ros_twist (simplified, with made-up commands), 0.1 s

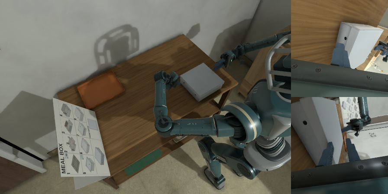R 449 -49 106, -4 99 -16, -2 16 99, 31. L 486 214 72, 1 -65 -76, 4 -76 65, 0. Base. Camera -105 695 1075, 51 -21 -83, -48 -87 -8

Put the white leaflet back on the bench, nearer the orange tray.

right_twist: {linear: {x: 0.005, y: -0.103, z: 0.060}, angular: {x: 0.00, y: 0.00, z: 0.00}}
right_gripper: {position: 0.031}
left_twist: {linear: {x: 0.000, y: 0.000, z: 0.000}, angular: {x: 0.00, y: 0.00, z: 0.00}}
left_gripper: {position: 0.000}
cmd_vel: {linear: {x: 0.000, y: 0.000}, angular: {z: 0.00}}
